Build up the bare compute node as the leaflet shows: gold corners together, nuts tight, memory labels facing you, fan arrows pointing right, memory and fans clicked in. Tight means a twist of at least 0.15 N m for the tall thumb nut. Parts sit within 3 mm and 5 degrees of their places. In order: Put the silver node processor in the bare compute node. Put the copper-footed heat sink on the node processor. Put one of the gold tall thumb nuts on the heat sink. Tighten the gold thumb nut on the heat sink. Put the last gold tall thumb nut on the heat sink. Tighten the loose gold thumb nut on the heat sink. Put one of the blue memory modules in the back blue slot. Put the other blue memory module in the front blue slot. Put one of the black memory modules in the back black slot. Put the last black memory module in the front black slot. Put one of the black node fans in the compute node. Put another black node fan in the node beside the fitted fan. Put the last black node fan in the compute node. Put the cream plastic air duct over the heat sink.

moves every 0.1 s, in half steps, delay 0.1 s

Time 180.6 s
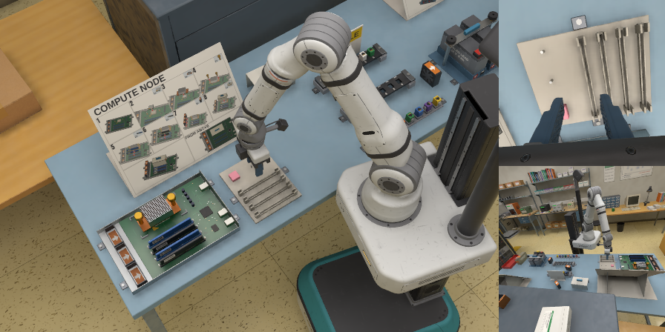C557 R481869488499600499545499410042e522728471

R587494601502506499500
R587496601502506499500
R587496601502506499500
R587494601501506497500
R587494601501506497500
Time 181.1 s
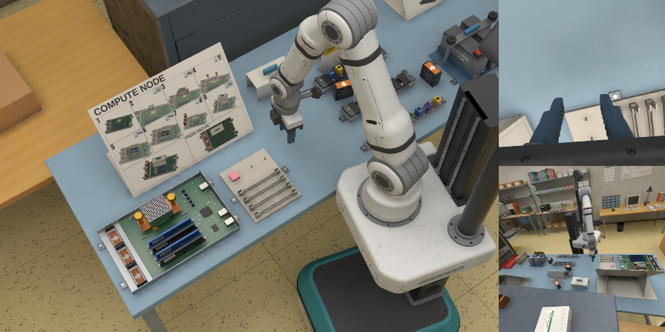C557 R507867517499600499539500408042e538726486

R587496601502506499500
R585496602502506499500
R585494602502506499500
R587494601
R586496600502504496500
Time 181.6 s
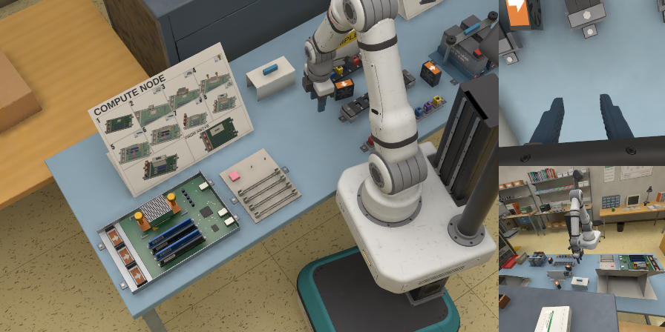C557 R527866541499600499534500406042e548728496

R583498599502506496500
R567506581502506499500
R542520552
R520522525
R506512510
